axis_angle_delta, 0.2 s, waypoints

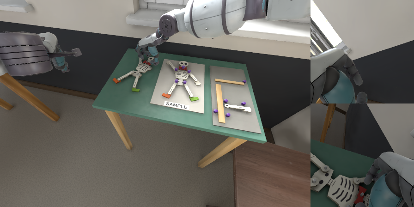R 869 57 23, 0 3 -100, 59 81 2, 29, tips 24 24 133, 24 92 135, 8 54 92. L 688 381 148, 36 22 -91, -79 -45 -42, 8, tips 25 -38 133, 26 -79 136, 9 -54 93. Base. Camera 253 2 472, 59 1 -81, 2 -100 0

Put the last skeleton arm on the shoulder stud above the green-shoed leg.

right position: -1.6 -2.3 2.5; rotation: 0.22 -0.61 -0.76 5.1; gripper: 1.9; thumb: 0.0 0.9 0.0; index: 0.1 -0.8 0.0; middle: 0.0 0.0 0.0
left position: 0.0 0.0 0.0; gripper: 0.9; thumb: 0.0 0.0 0.0; middle: 0.0 0.0 0.0
